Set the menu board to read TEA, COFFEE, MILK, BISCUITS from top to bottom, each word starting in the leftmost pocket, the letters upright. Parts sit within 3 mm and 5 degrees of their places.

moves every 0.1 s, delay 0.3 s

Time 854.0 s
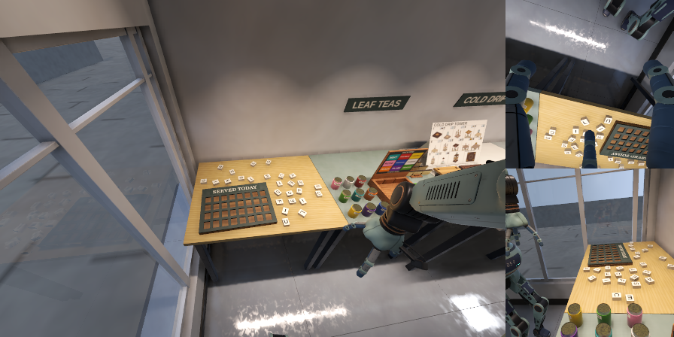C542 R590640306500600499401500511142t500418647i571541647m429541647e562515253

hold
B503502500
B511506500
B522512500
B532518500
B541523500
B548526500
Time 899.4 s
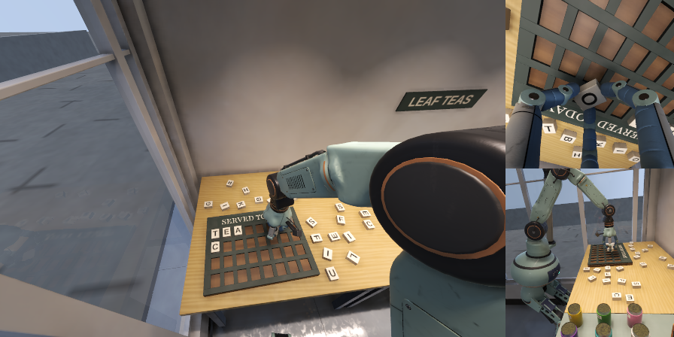C542 R517650329499600501401500487032t500476646i521512646m479512646e543526270

R445502486502478502500i491494496
R452504488502481502500
R460507490502485502500
R472508494501489501500
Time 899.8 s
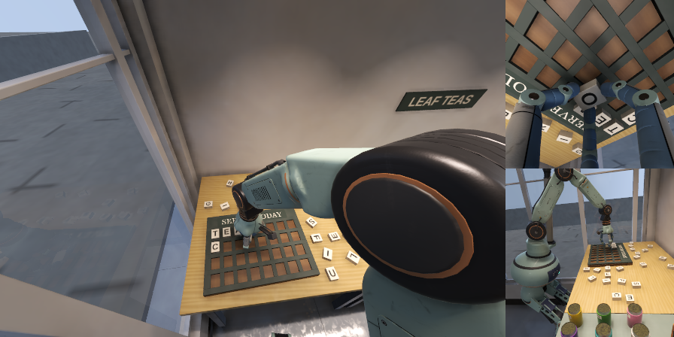C542 R490651322496600503413498451032t500476646i521512646m479512646e531528270

R484507497500494501500
R493504499500498501500
hold
hold
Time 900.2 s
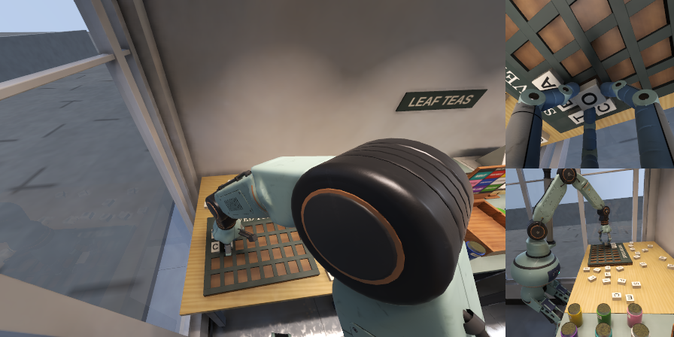C542 R477654318494600504422498437032t500476646i521512646m479512646e525531270

hold
hold
R500506500
R501512501
R501511501
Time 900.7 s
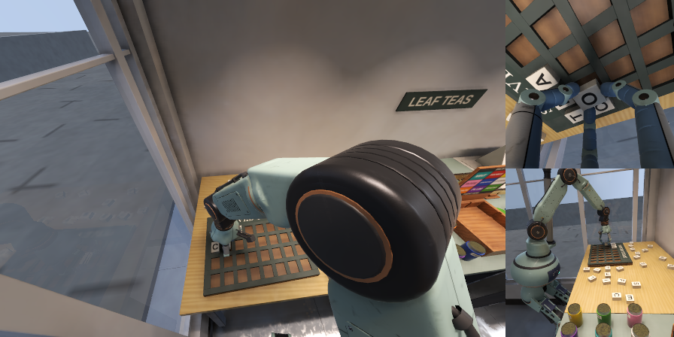C542 R476655318493600504423498437032t500476646i521512646m479512646e524531271

R500507500
R501504499
R502503499
R501502500
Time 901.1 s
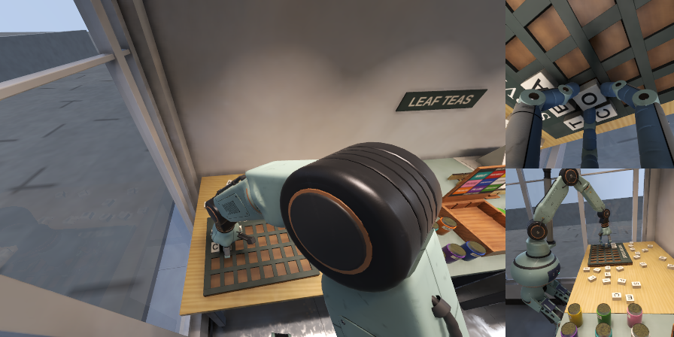C542 R476659318493600504423498437032t500476646i521512646m479512646e523533273

R500502500
hold
hold
R500501500500499499500t500504499i496497499m505496498
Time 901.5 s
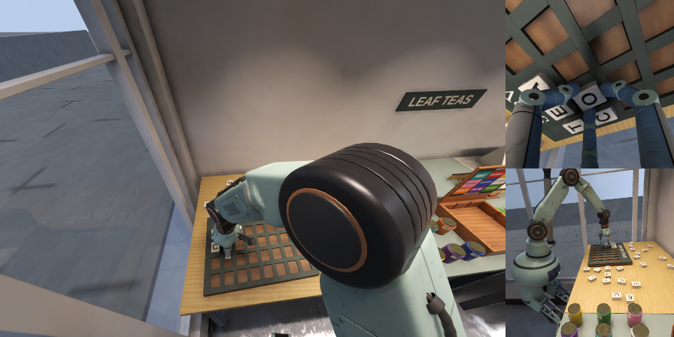C542 R477660318493600504423498437032t500476646i521512646m479512646e523534273

Rt500501500i499500500m501500500
R500500500500499500500t500498500i502501500m498501500
R500499500t500496500i504502500m497502500
R500494500
R502488500i501501500
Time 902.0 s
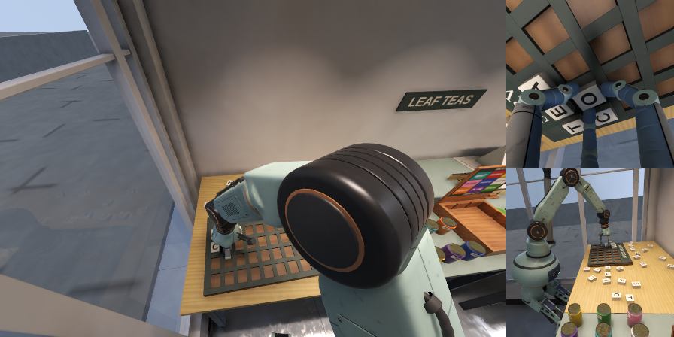C542 R477660318494600504423498436034t500475647i521513646m478513647e522534273

R511486503499501500500t500499500m499501500
R523487506499502499500t500499500i501500501m499501500
R539490510499504498500t500499500i501500501
R553493513498505497500
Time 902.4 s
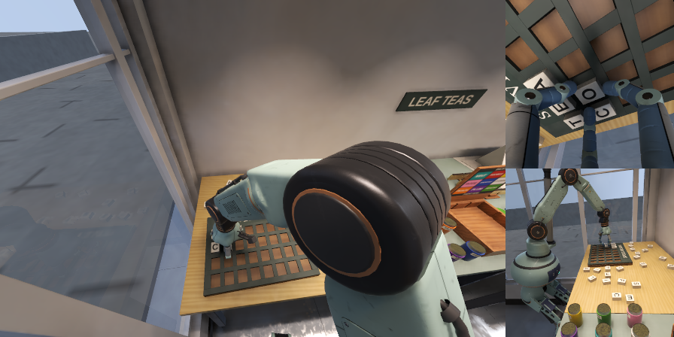C542 R479656319494600504423498436040t500472647i524514646m475514647e525532272

R557495515498505497500
R557498515498505497500i501500500
R558499515499506497500
R557499515499506498500
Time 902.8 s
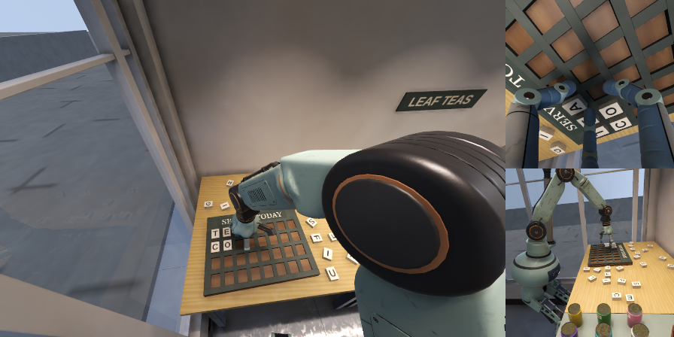C542 R499652324497600502419499441042t500471647i525514647m475515647e534528271

R557498515500505499500
R558499516500505499500
R558500515500505499500
R556500514500505499500
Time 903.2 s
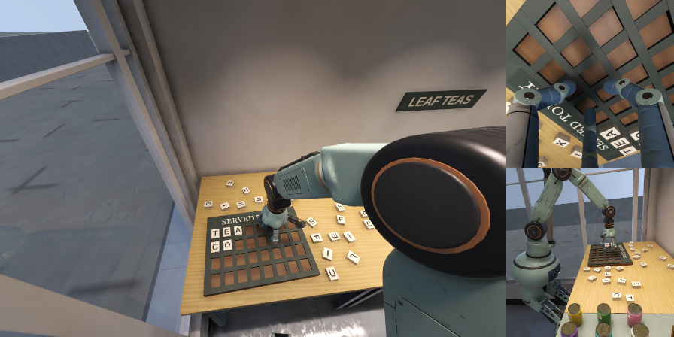C542 R525652331499600500414499448043t500471647i526514647m475515647e544527272

R556500514500506499500
R558501515500506499500
R558502515500505499500
R557502515500505499500
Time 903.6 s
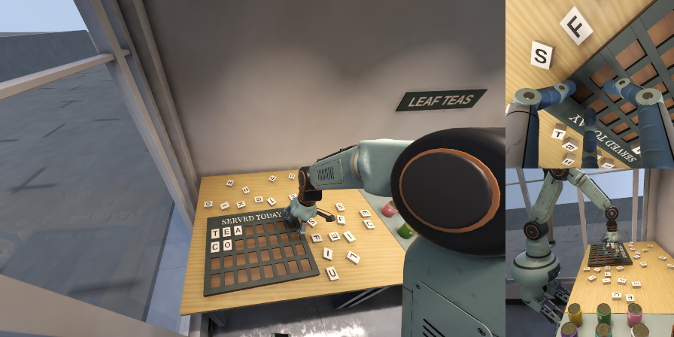C542 R550652337499600500410499456043t500471647i526514647m475515647e553529274

R557501515501506499500
R556502514501505499500
R551506513500505499500
R542510511500504499500
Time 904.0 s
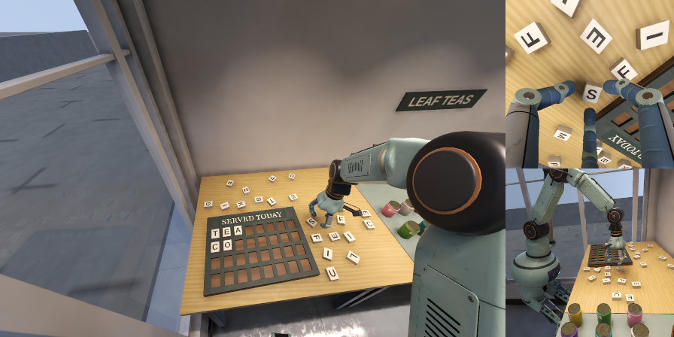C542 R575652344499600500407499463043t500471647i526514647m475515647e563533279

R528512507
R516511504500502499500
R507507502
hold
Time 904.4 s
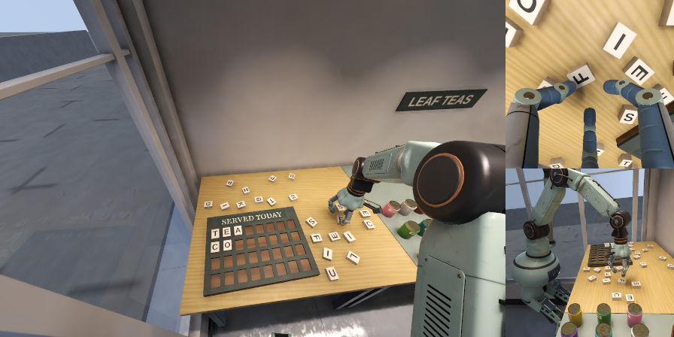C542 R593656349500600500405500468043t500471647i526514647m475515647e569538283

hold
hold
R499509499
R499517499
R500516500
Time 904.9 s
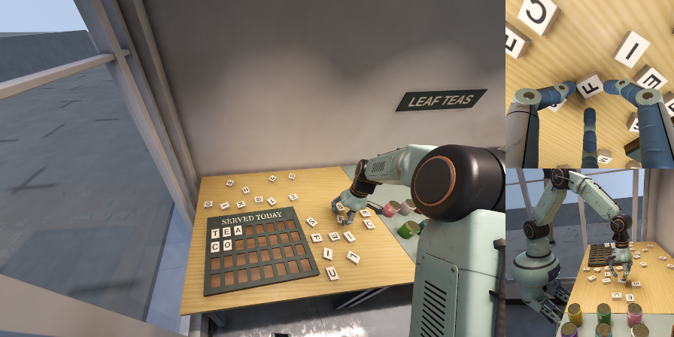C542 R596658349500600500405500470043t500471647i526514647m475515647e572541285

R500511499
R500505499
hold
R500500500
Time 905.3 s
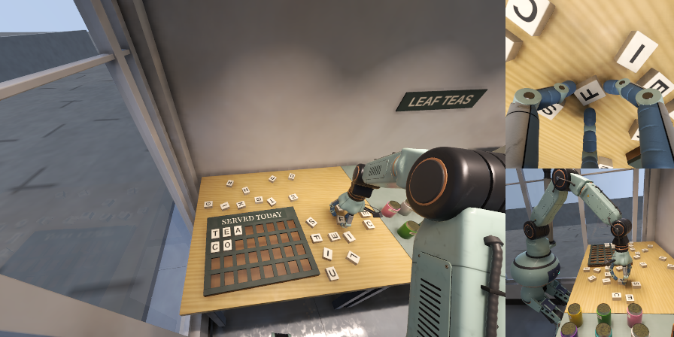C542 R595664349500600500405500470043t500471647i526514647m475515647e572544287

hold
Rt500505500i495498500m505497500
hold
Rt500505500i495498500m505497500
Rt500501500i498499500m501500500
Rt500503499i495497498m505497498
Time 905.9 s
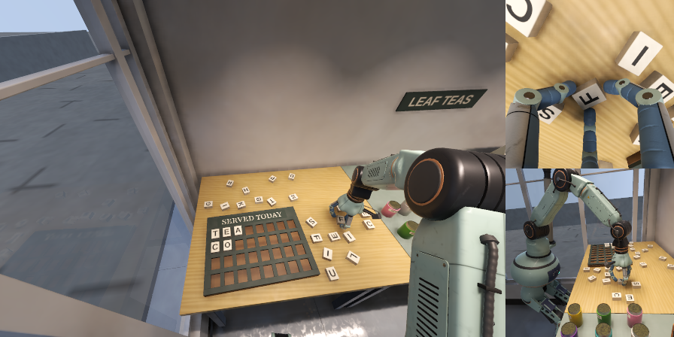C542 R595665349500600500405500470038t500474647i524513647m477513647e573544287

Rt500507497i491495496m509495496
R500498500t500508497i490494495m511493495
R500488500t500508497
R498478499
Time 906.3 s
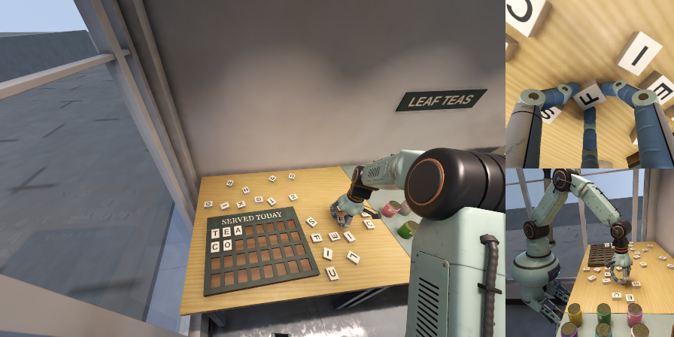C542 R595665349500600500405500470033t500476647i521512646m479512647e573544287

R489475497500498500500
R476476494500497500500t500508497
R460482490500496500500
R447488486500495500500
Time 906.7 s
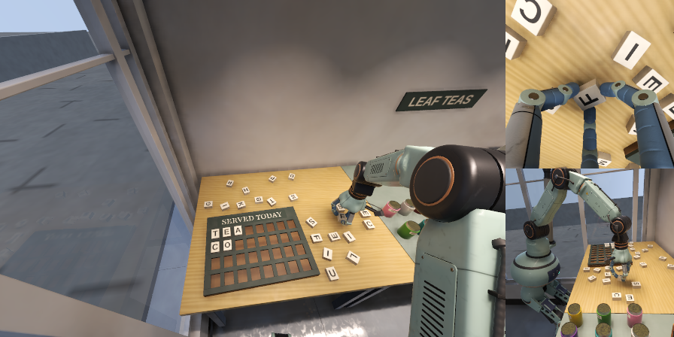C542 R593657348500600500405500469032t500476646i520512646m479512646e570540284

R441493485500494501500m510493495
R441497485500494501500
R442499485500494501500
R441499485499494501500
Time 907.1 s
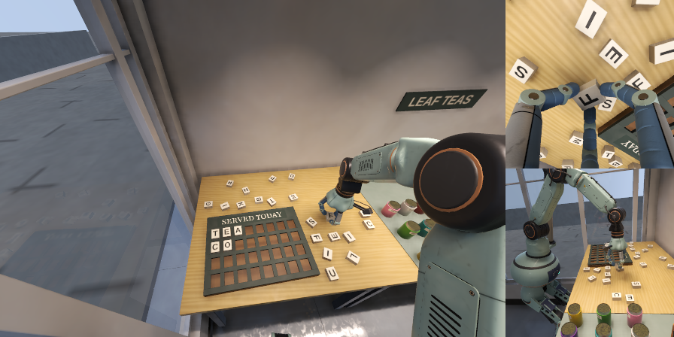C542 R572651343501600500408501462031t500476646i520512646m479512646e561531277

R442499484499495501500
R442500485500495501500
R442501485501494501500
R441501484501494502500
